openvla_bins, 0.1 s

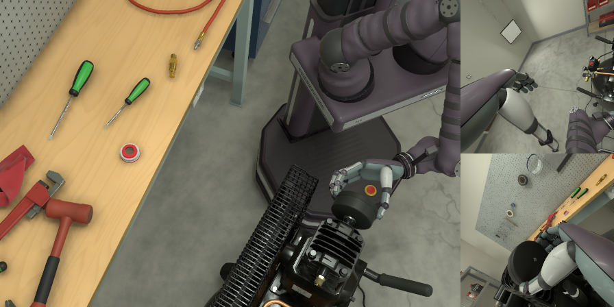R 297 114 1258, -49 76 -42, -87 -45 21, 92, tips 15 -9 140, 21 98 140, 4 98 140, -13 92 136, -27 96 121. L 570 -110 1072, -3 47 88, -41 -81 42, 114, tips 15 24 137, 21 -109 141, 4 -109 141, -13 -110 136, -28 -111 118. Camera 1345, 3 -47 -88

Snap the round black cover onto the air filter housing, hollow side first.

129 127 129 128 128 128 174 128 128 128 128 128 128 128 128 128 128 128 128 128 128 128 128 128 128 128 128 128 255 128 128 128 128 128 128 128 128 128 128 128 128 128 128 128
